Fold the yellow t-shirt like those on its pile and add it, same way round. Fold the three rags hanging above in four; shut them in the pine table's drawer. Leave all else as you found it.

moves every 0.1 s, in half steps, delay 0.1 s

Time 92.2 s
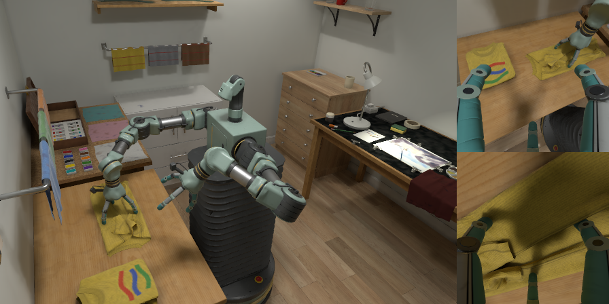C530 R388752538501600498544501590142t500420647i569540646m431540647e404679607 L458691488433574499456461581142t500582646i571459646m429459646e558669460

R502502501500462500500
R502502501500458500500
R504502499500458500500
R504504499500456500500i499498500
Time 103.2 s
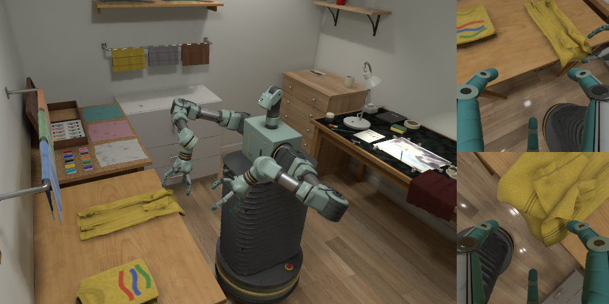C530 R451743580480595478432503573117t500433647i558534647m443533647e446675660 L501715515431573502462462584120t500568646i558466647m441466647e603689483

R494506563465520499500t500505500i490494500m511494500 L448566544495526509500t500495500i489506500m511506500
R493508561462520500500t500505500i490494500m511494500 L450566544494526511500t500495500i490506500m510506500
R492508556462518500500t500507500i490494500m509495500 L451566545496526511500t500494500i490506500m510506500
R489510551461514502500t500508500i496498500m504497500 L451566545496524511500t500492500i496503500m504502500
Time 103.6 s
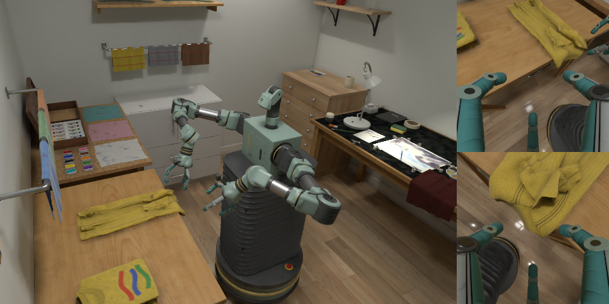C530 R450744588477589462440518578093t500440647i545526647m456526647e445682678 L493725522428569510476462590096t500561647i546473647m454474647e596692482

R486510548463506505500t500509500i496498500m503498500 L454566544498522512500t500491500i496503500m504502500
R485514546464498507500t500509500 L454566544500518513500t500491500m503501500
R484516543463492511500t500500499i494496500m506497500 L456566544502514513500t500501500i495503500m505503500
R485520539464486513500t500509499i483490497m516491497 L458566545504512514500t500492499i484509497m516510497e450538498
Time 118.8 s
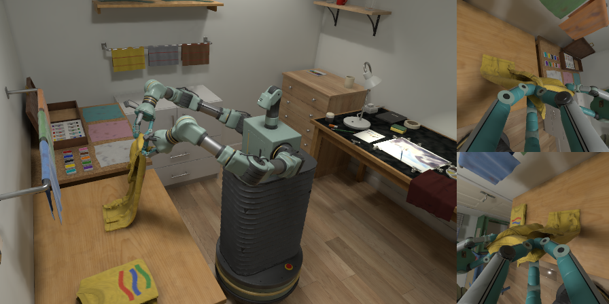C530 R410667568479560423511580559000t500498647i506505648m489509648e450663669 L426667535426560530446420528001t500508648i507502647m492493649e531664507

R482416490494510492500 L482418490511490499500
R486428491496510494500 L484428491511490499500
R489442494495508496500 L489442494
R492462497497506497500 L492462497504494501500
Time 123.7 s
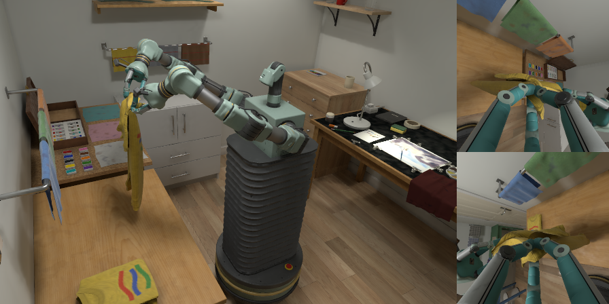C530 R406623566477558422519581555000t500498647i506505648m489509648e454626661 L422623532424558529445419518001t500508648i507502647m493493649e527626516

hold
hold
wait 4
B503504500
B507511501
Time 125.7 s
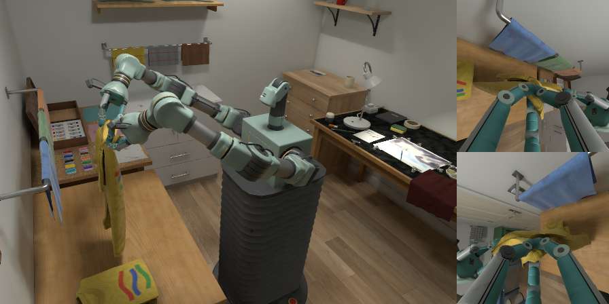C530 R403623491480558421517581556000t500498647i506505648m489509648e448626588 L420623459423558526444419516001t500508648i507502647m493493649e525626447

B537556505
B534553505
B531548505
B527542504
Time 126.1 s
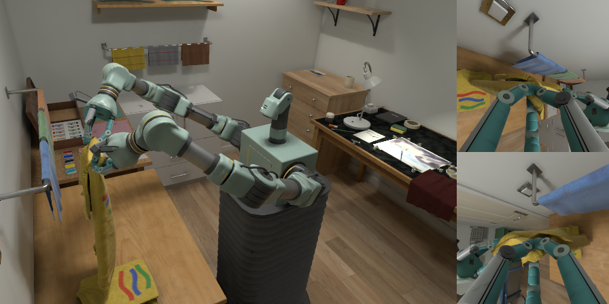C530 R402623459481559421516581556000t500498647i506505648m489509648e446626560 L421623427423558525444419515001t500508648i507502647m493493649e526626419

B523535503
B518528503
B514521502
B509513501
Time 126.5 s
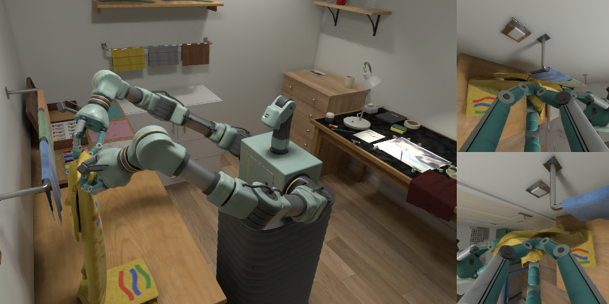C530 R402623446482558421516581556000t500498647i506505648m489509648e445626545 L421623414422558525444419514001t500508648i507502647m493493649e526626404

L502498507500500500500
L502498507
hold
hold
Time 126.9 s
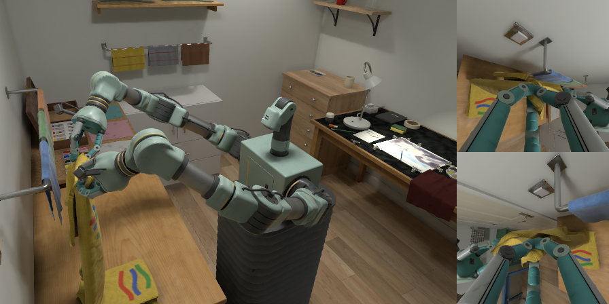C530 R402622446482558421516581556000t500498647i506505648m489509648e445626543 L420622414423558525444419515001t500508648i507502647m493493649e526626403

hold
hold
hold
hold
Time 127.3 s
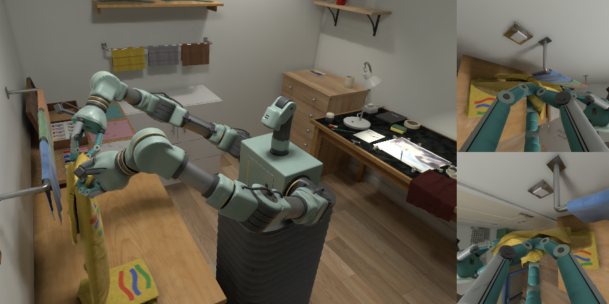C530 R402623445482558421516581556000t500498647i506505648m489509648e445626543 L420623413423558525443419514001t500508648i507502647m493493649e526626403

hold
hold
hold
hold
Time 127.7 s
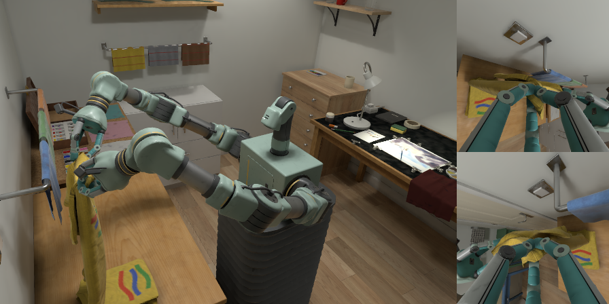C530 R402622446482558421516581556000t500498647i506505648m489509648e445626543 L420623413423558525444419514001t500508648i507502647m493493649e526626403

hold
R504498501
hold
hold
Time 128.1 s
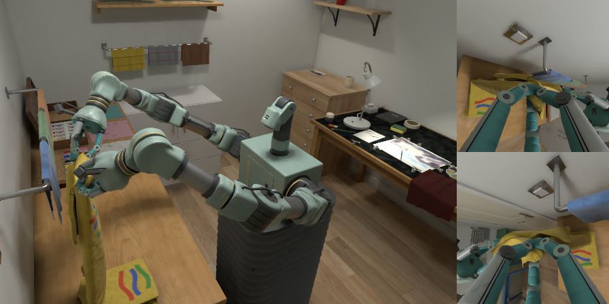C530 R402623445482558421516581556000t500498647i506505648m489509648e445626543 L420623413423558525443419514001t500508648i507502647m493493649e526626403

hold
hold
hold
hold
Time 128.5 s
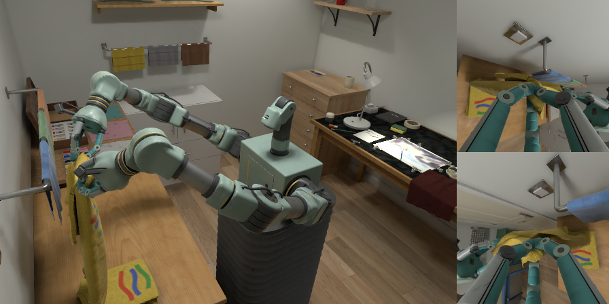C530 R402622445482558421516581556000t500498647i506505648m489509648e445626543 L420623413423558525444419514001t500508648i507502647m493493649e526626403

hold
hold
hold
hold
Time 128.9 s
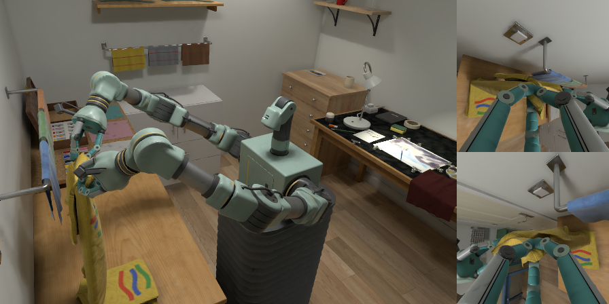C530 R402622445482558421516581556000t500498647i506505648m489509648e445626543 L420623413423558525444419514001t500508648i507502647m493493649e526626403

hold
hold
hold
hold
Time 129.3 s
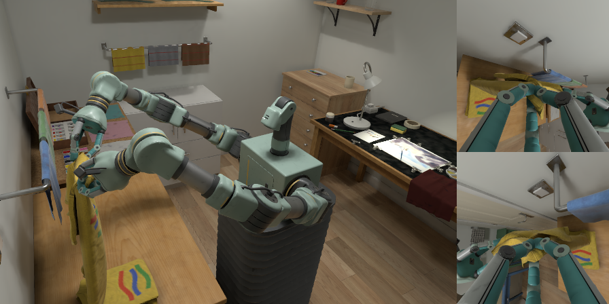C530 R402622445482558421516581556000t500498647i506505648m489509648e445626543 L420623413423558525444419514001t500508648i507502647m493493649e526626403

hold
hold
hold
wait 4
B504499500
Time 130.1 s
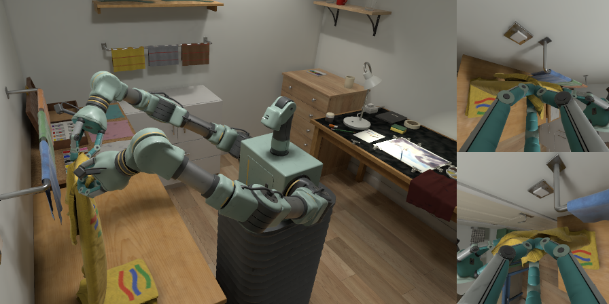C530 R402622445482558421516581556000t500498647i506505648m489509648e445626543 L420623413423558525444419514001t500508648i507502647m493493649e526626403

B513496500
B523493500
B527492500
B523494500
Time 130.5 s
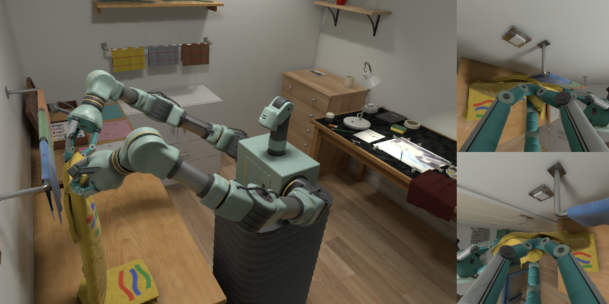C530 R395622443482558421516581556000t500498647i506505648m489509648e437626540 L413623411422558525444419514001t500508648i507502647m493493649e517627401

hold
hold
hold
hold
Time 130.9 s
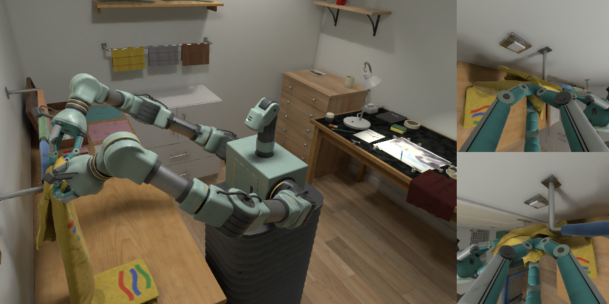C530 R392622443482558421516581556000t500498647i506505648m489509648e434625541 L410622411422558525444419514001t500508648i507502647m493493649e516626399

hold
hold
hold
hold
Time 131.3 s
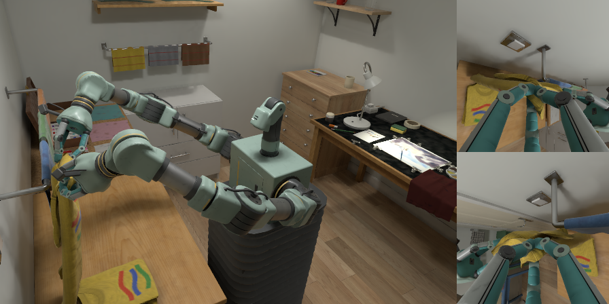C530 R391623442482558421516581556000t500498647i506505648m489509648e434626540 L409623410423558525443419514001t500508648i507502647m493493649e515627400

hold
hold
hold
hold
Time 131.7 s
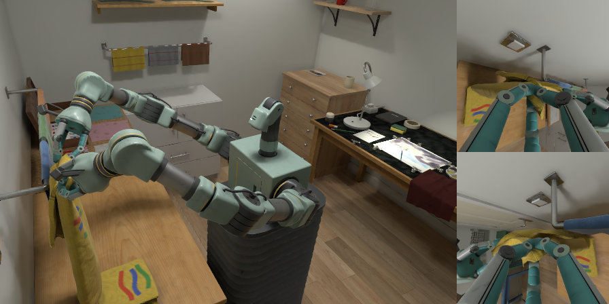C530 R392622443482558421516581556000t500498647i506505648m489509648e434626540 L411622411422558525444419514001t500508648i507502647m493493649e515626400

hold
R500500500 L502500501
R502498501500498500500 L505498504500498500500
R504498501500496500500 L509498505499496502500
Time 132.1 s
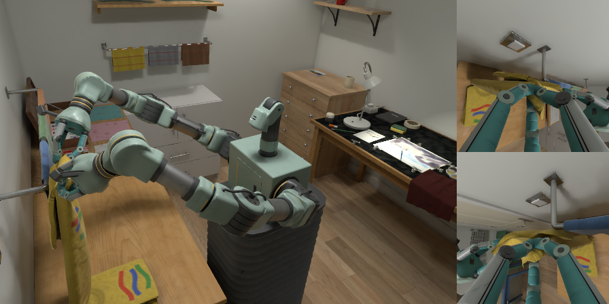C530 R391623442482558421516581556000t500498647i506505648m489509648e434626540 L410623410423558525443419514001t500508648i507502647m493493649e515626400

R501502498500492500500 L513502506499492502500
R496510494500488500500 L513508506500488500500
R492516493500484500500 L513514506500484500500
R492518493498484499500 L513516506500484500500
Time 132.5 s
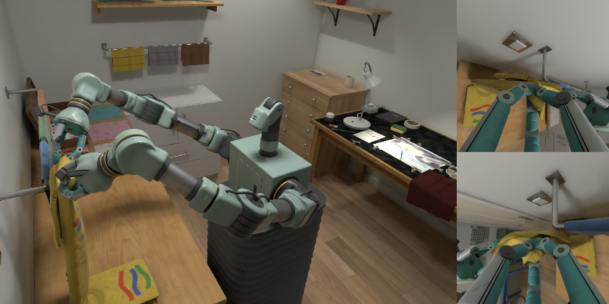C530 R391624442487558420513581557000t500498647i506505648m489509648e434627537 L411624411421558520443419511001t500508648i507502647m493493649e518627397

R493518496498484499500 L512518508500484500500
R498520499500484500500 L514520509500484500500
R504524501500488500500 L516524509500488500500
R509534505500490500500 L516532509500490500500
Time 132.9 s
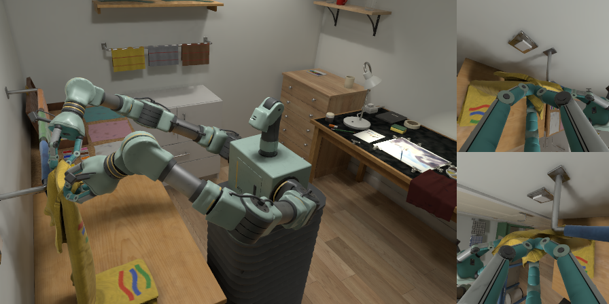C530 R389627441494558419508581558000t500498647i506505648m489509648e434629534 L413627412420558513442419506001t500508648i507502647m493493649e521628394

R515538507 L518536510500496500500
R522536511501496503500 L522536511499502497500
R527532515503498503500 L527530513499506497500
R534526519 L531526514497508497500
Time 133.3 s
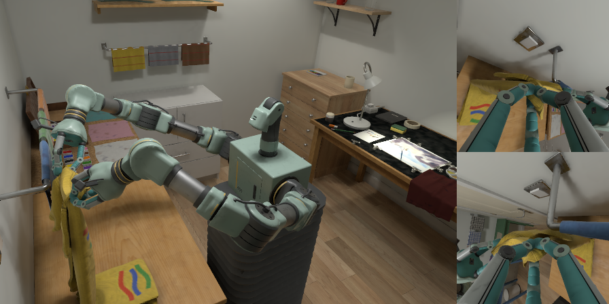C530 R392634442495559419506581559000t500498647i506505648m489509648e430633540 L416634413420559513441419506001t500508648i507502647m493493649e524631391

R537522521504498501500 L535522516497508497500
R542520520504498501500 L535520516497508497500
R540522519504498501500 L535522516499508497500
R538524519 L533524515499508496500
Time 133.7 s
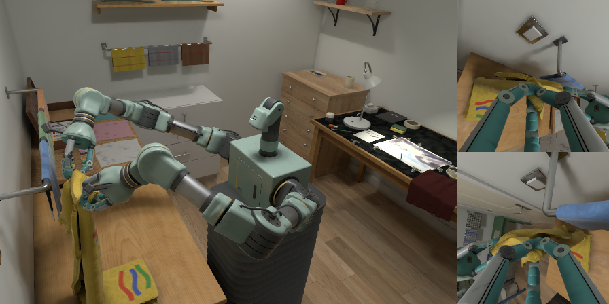C530 R397637445496560420505580560000t500498647i506505648m489509648e429635547 L420637415422560515441420510001t500508648i507502647m493493649e527632388

R536528518504500499500 L530526516501508496500
R534528518 L529528516501508496500
R534530518503500497500 L529528516501508496500
R532530519 L529530514501508496500
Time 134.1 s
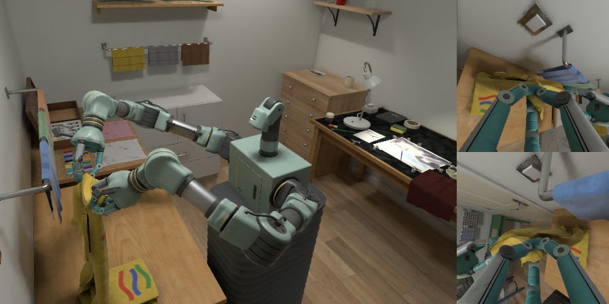C530 R403643448496562421506579562000t500498647i506505648m489509648e428638553 L425643418424562519439421512001t500508648i507502647m493493649e530635385

R532530519503500497500 L529530514
R532530519 L529532516501506498500
R532532517 L527532515501506498500
R530532516501500498500 L527532513503506499500
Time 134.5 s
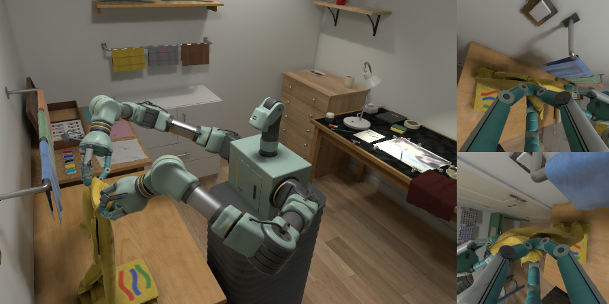C530 R407647450496563422506578562000t500498647i506505648m489509648e427641557 L429647420425563521439422514001t500508648i507502647m493493649e533638382

R530532516 L527532513503506499500
R530532516501500496500 L527532513503506499500
R529530516 L525530514
R523526514503500499500 L522524511501504498500
